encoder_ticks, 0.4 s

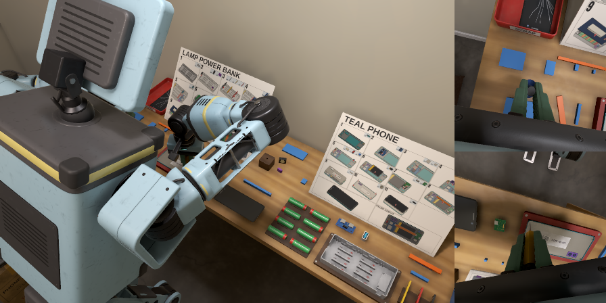R joints 121 15 -118 115 89 -62 -111, 363 -34 92, 0 1 -100, -48 88 1, 13. L joints 58 69 -55 130 46 -75 59, 434 318 86, 43 0 -90, 0 -100 0, 10. Torso joints 455. Base. Camera -218 -632 1075, 54 40 -75, 59 -81 -1
3430,2216,705,3358,3065,1342,786,13,2711,2836,1420,3526,2569,1196,2715,10,455,0,0,2048

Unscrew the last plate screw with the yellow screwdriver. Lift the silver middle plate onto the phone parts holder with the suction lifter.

3439,2210,699,3360,3066,1345,658,0,2713,2837,1422,3528,2571,1194,2715,0,454,0,0,2048
